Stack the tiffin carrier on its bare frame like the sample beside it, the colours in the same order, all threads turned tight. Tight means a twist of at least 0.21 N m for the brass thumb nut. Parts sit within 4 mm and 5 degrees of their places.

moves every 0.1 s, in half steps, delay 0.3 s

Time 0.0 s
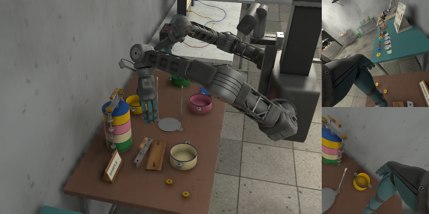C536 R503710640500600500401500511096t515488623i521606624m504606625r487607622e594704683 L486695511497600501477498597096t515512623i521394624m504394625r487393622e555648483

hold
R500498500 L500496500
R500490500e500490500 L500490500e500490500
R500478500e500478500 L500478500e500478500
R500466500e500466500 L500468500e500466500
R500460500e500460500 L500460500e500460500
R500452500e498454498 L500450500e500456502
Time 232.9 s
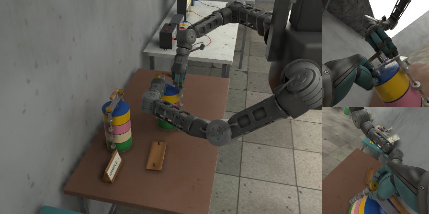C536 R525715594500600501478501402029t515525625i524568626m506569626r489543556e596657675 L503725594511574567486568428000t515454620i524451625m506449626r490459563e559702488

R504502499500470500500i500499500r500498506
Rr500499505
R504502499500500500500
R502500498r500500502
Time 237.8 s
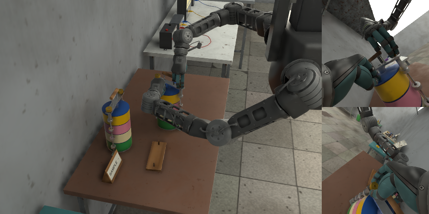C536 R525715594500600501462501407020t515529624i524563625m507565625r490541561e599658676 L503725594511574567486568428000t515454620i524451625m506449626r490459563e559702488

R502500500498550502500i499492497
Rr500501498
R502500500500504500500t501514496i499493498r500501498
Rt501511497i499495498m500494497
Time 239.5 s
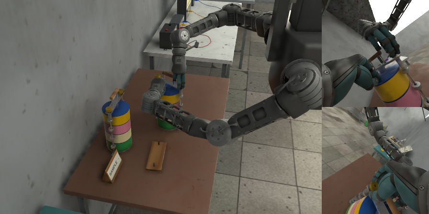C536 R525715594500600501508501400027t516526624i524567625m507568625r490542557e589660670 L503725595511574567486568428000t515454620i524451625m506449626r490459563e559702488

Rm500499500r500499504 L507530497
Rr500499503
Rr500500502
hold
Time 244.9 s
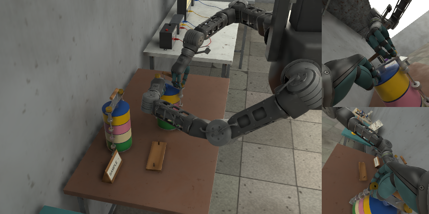C536 R526715594501600501424501435019t515530624i524563625m506565626r490541557e603657677 L503725594511574567486568428000t515454620i524451625m506449626r490459563e559702488

Rt501512497i499493499m500491497
R502500502502496500500t500505499i500497500m500497499
R502500502502488500500t500499500i500501500m500501500r500499500
R502502502500464500500t500497500i500503499m500503500
R502502500500438500500
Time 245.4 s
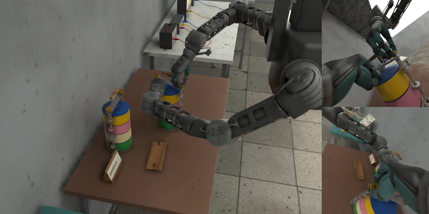C536 R526715594500600500422501438019t515530624i524563625m506565626r490542556e603657677 L503725594511574567486568428000t515454620i524451625m506449626r490459563e559702488

R502502500500422500500
R504500499500414498500
R504502499500410498500
R502502498498406500500i499499500
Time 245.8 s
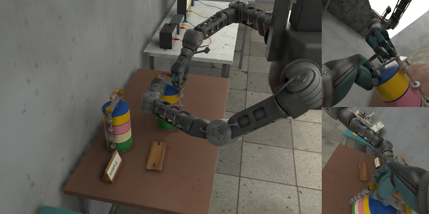C536 R525715595500600501445501416026t515527624i525567625m506568626r490541556e601657676 L503725594511574567486568428000t515454620i524451625m506449626r490459563e559702488

R505502497498408500500
R503500496500440500500
R502500498500476500500r500499504
R504502501i500501500
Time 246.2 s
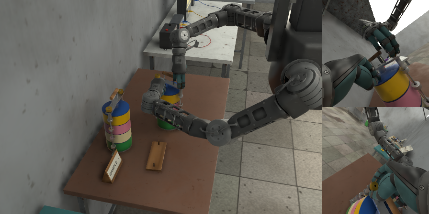C536 R525715595500600501508501400026t515527624i524567625m506568626r490541556e589661671 L503725594511574567486568428000t515454620i524451625m506449626r490459563e559702488

Rt500499500r500499505
Rr500500505
Rr500500505
Rt500504500i500496500m500494499r500500504
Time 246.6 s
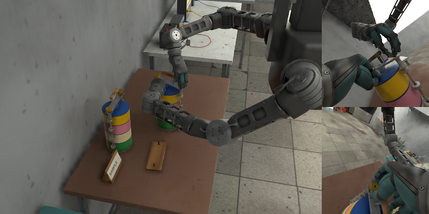C536 R526715594500600500527500404026t515526624i524567625m506568626r490540560e587662669 L503725594511574567486568428000t515454620i524451625m506449626r490459563e559702488

R502502498
R500502498500502500500m500494499
Rt500502500i499500500m500498499
R502502500500502500500t501508498i499497499m500496498r500500499
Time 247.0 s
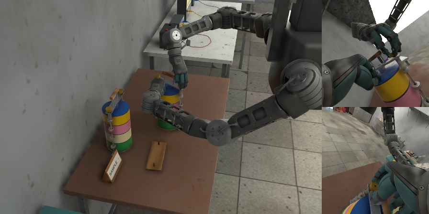C536 R526715594500600500526500404024t515527624i524566625m506566626r490540565e587662669 L503725594511574567486568428000t515454620i524451625m506449626r490459563e559702488

R504502501500502500500t501515496i499494498m499493497r500500497
R504502501500526500500t501516495i499492498m499492497e520490514
R502502498502564500500t501516495i499492498m500491497r500500497
R504502501500590500500r500500497
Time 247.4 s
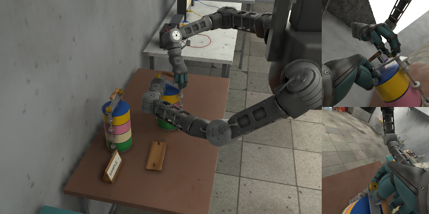C536 R525715594500600500525500403021t515529624i523565625m506565625r490540565e587662669 L503725594511574567486568428000t515454620i524451625m506448626r490459563e559702488

R504500501498592500500
R502500500500588500500t502515496i499492498r500500497
R502502498500584500500
R502500498500580500500r500501497
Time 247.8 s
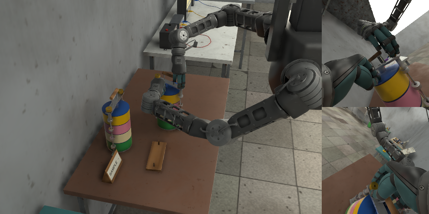C536 R525715594500600501478501402020t515530624i524565625m507564625r490540561e598659675 L503725594511574567486568428000t515454620i524451625m506448626r490459563e559702488

R502500498500564500500
R502500500500534502500
R502500500r500501499
hold
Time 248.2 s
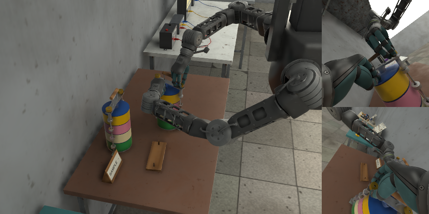C536 R525715594500600501432501427020t515530624i524565625m507564625r490540558e603658677 L503725594511574567486568428000t515454620i524451625m506449626r490459563e559702488

hold
R502500498500494500500t501509498i499496499m499496499
R502502498500486498500t500501500i500499500m500499500
R504502499500460498500t500498500i500502500m500502500
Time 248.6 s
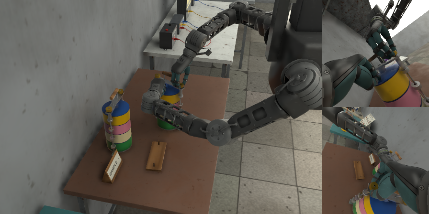C536 R525715594500600501422500438020t515530624i524564625m507564625r490542557e603658677 L503725594511574567486568428000t515454620i524451625m506448626r490459563e559702488

R504502499500436498500t499497500i500503500m501504500
R504502499498422500500
R504502499498416500500t500498500i500501500
R502502498500412500500i500500499
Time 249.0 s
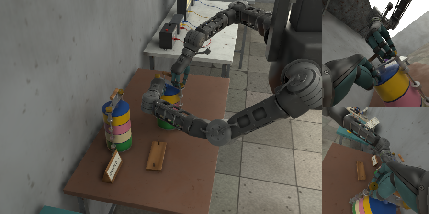C536 R525715594500600502431501428022t516528624i524566625m506565626r490542556e603658677 L503725594511574567486568428000t515454620i524451625m506448626r490459563e559702488

R502502498500404500500i499500500m499501500r500499504e435514466
R502502498500408498500r500499505
R502500498500444500500i500501501r500499505
R504500499500480500500r500499505
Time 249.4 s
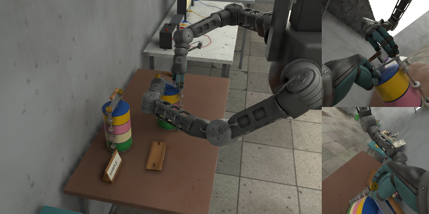C536 R525715594500600501492501400027t515526624i524568625m507568626r490542557e592661672 L503725594511574567486568428000t515454620i524451625m506448626r490459563e559702488

Rr500499504
R502502498r500500503
Rr500500502
Rt500505500i500494500m500494500
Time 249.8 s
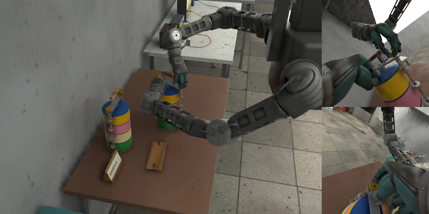C536 R525715594500600501527501404028t515526624i524569626m506569626r490540563e587662669 L503725594511574567486568428000t515454620i524451625m506448626r490459563e559702488

hold
R502504500498502500500i500493500m500494500
Rt500503499i499497499m500498499
R504502501500502500500t500510497i499495498m500495497r500500498
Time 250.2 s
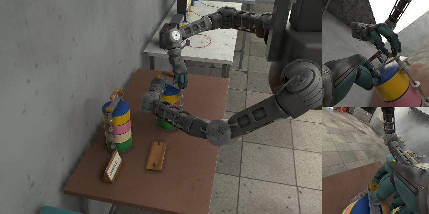C536 R525715594500600501527501404024t515528624i524566626m506566626r490540566e587662669 L503725594511574567486568428000t515454620i524451625m506448626r490459563e559702488

Rt501516495i498492497m500492496r500500497
R502502500500512500500t501514496m500493497r500500497
R502502498500548500500r500500497
R502502498500584500500m499492497r500500497
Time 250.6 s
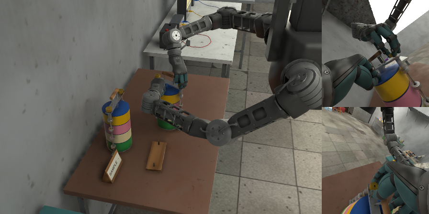C536 R525715594500600500525500403021t515529624i524564626m506565625r490540565e587662669 L503725594511574567486568428000t515454620i524451625m506448626r490459563e559702488

R504502501500594500500t501515495i499491497r500500497
R504502499500590500500r500500497e550478525
R502502498500584500500m500492497r500501497
R502500498498580500500
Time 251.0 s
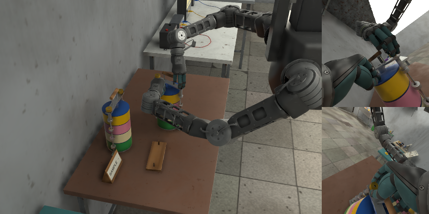C536 R525715594500600501484501401020t515530624i524564626m506565625r490540561e597660675 L503725594511574567486568428000t515454620i524451625m506448626r490459563e559702488

R502500498498574500500
R502500498500548500500t503516496r500501498
hold
hold
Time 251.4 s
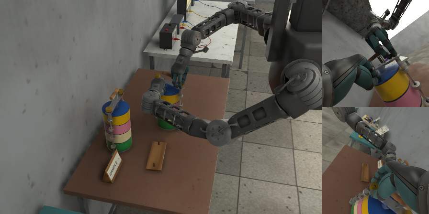C536 R525715594500600501431501427019t515530624i525563625m506564625r490541558e603658677 L503725594511574567486568428000t515454620i524451625m506448626r490459563e559702488

Rr500501499
Rt502512496i498494498m500495498
R502500498498494500500t501504499i499498499m500498499
R502500498498486500500t500499500i500501500m500501500r500499501
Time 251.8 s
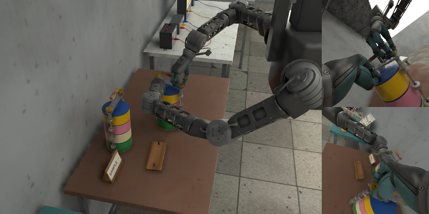C536 R525715594500600501422501438019t515530624i525563625m506564625r490542556e603658677 L503725594511574567486568428000t515454620i524451625m506448626r490459563e559702488

R502502500500462500500t500497500i501503500m500503500
R502502498500436500500i500503500m500503500
R502502498500422500500i500502500
R502502498500416500500
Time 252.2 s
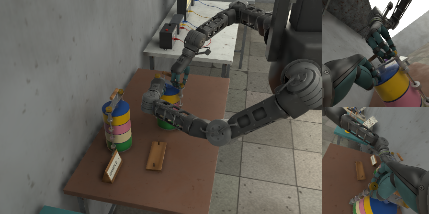C536 R525715594500600501431501428023t515528624i525566625m506566625r490542556e603658677 L503725594511574567486568428000t515454620i524451625m506448626r490459563e559702488

R504502499500410500500
R504500499500404500500t500499500i500501500r500499504
R502500498500410500500i499501500m500501500r500499505
R502500498498444500500r500499506
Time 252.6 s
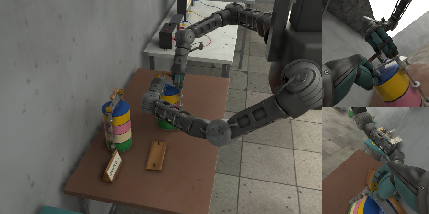C536 R525715594500600501484501401026t515526624i525567625m506567625r490542557e595660674 L503725595511574567486568428000t515454620i524451625m506448626r490459563e559702488

R504502499500478500500r500500505
Rr500500504
Rm501500500
hold
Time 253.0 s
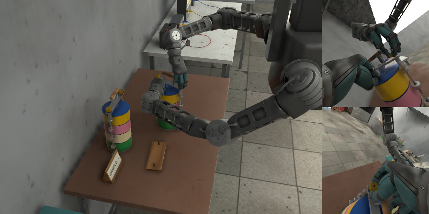C536 R525715594500600500526500403028t515525624i524568625m506568625r490540562e587663669 L503725594511574567486568428000t515454620i524451625m506448626r490459563e559702488

Rr500500501
hold
Rt500504500i500496500m500495500
R502502500500502498500
R504502501t500504500i500496500m500495500
R504502501500502500500t500499500i500499500m500499500
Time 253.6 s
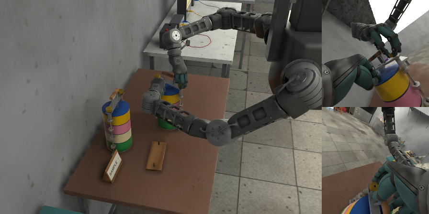C536 R525715594500600500527501404028t515525624i524568625m507568625r490540566e587663669 L503725594511574567486568428000t515454620i524451625m506448626r490459563e559702488

R504502501500502500500t501506498i499497499m499496498r500500499
Rt501513496i499494498m499493497r500500497
R502502498500512500500t502516496i499492498m499491497
R502502498500548500500t501515496m500492497r500500497
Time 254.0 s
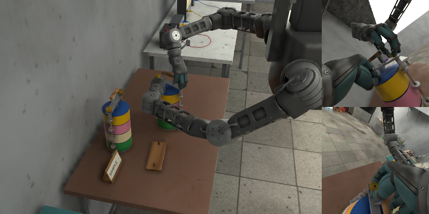C536 R525715594500600501526500403023t515527624i524565626m507566626r490540566e587663669 L503725595511574567486568428000t515454620i524451625m506448626r490459563e559702488

R504502501500584500500t501512497i499494498m500493497r500500497e559480535
R504502501500594500500t500510498i499495499m500495498
R502502500500590500500t501512497i499494498m500493497r500500497
R502502498500586500500t501513496i499493498m500492497
